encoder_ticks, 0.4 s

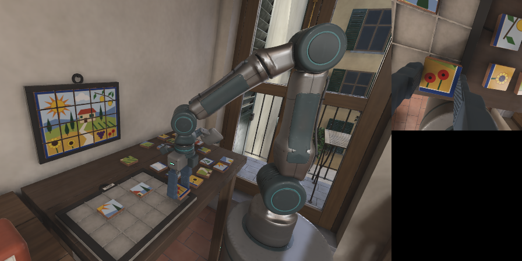R joints -25 -3 135 -8 52 -147, 320 106 911, -1 -12 -99, -5 -99 12, 54. Torso joints 46. Base. Camera 27 610 1332, 44 -83 -35, -86 -50 10
1762,2010,3588,1958,2635,377,54,46,0,0,2048

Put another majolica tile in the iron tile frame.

1767,2027,3605,1961,2600,373,49,46,0,0,2048
